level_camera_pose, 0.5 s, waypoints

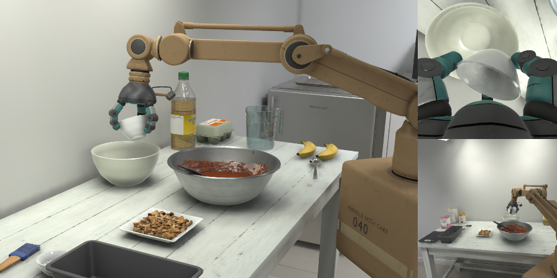R -203 338 1478, -8 99 -15, -12 -16 -98, 80, tips 0 -50 119, 42 24 119, -46 27 119. Camera 509, 0 25 97, 100 -2 0
R449584620492599485488484402080t500500500i500500500m500500500

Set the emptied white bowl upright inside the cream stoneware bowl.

R439591624479597511499511401065t500515497i483490495m520488495
